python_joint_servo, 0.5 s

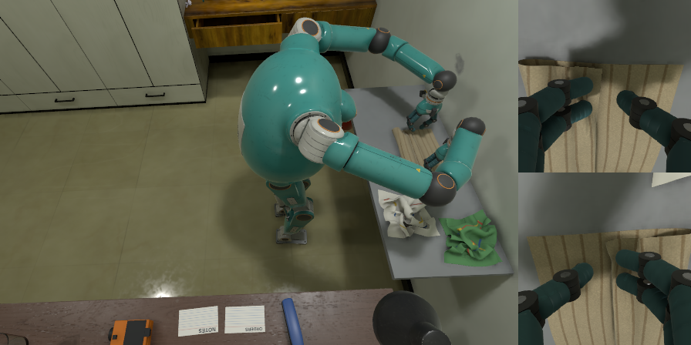R joints 79 46 -70 85 -97 85 54, 510 -157 878, -1 0 -100, -100 0 1, 19, tips 0 -19 145, 12 18 147, -12 18 146. L joints 78 32 -64 78 -104 90 61, 508 56 877, 0 -2 -100, 100 1 0, 21, tips 0 19 146, 12 -18 147, -12 -18 146. Torso joints 483. Base. Camera -124 -741 1840, -3 53 -85, 100 -2 -5
right.servo_j([1.371, 0.809, -1.218, 1.483, -1.702, 1.488, 0.944])
right.gripper.move(0.019)
right.move_thumb(0.000, -0.019, 0.145)
right.move_index(0.012, 0.018, 0.147)
right.move_middle(-0.012, 0.018, 0.146)
left.servo_j([1.368, 0.550, -1.115, 1.368, -1.817, 1.568, 1.057])
left.gripper.move(0.021)
left.move_thumb(0.000, 0.019, 0.146)
left.move_index(0.012, -0.018, 0.147)
left.move_middle(-0.012, -0.018, 0.146)
torso.move(0.483)
base.move(0.000, 0.000, 0.000)

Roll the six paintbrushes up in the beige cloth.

right.servo_j([1.378, 0.816, -1.213, 1.490, -1.694, 1.497, 0.945])
right.gripper.move(0.020)
right.move_thumb(0.000, -0.020, 0.146)
right.move_index(0.012, 0.018, 0.146)
right.move_middle(-0.012, 0.019, 0.147)
left.servo_j([1.375, 0.557, -1.110, 1.380, -1.809, 1.579, 1.064])
left.gripper.move(0.024)
left.move_thumb(0.000, 0.023, 0.146)
left.move_index(0.012, -0.023, 0.147)
left.move_middle(-0.012, -0.022, 0.147)
